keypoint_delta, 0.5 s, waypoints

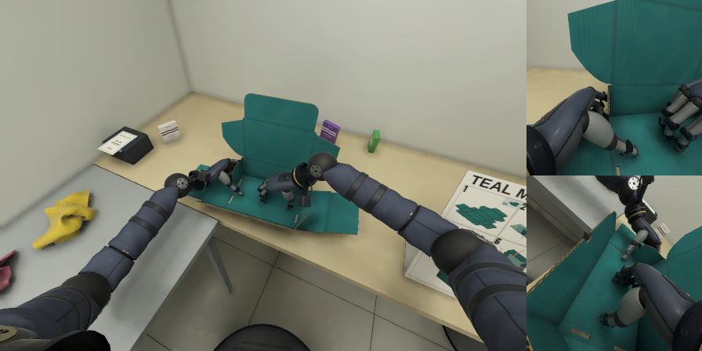R 44 587 397, 0 100 0, -94 0 34, 67, tips 15 6 125, 20 87 125, 4 90 125, -13 91 122, -27 92 108. L -72 580 497, 74 67 7, -17 29 -94, 71, tips 26 11 123, 16 -106 124, 6 -44 74, -10 -40 66, -21 -39 60. Base. Head 6 49. Camera 604, 0 75 66, 100 0 0

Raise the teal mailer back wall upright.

R504518500504499496496499499t500498500i500503500m500501500r500500500l500500500 L509514497496502501498505492t479502497i502512504m500500500r500500500l500500500 B500500500 E499499
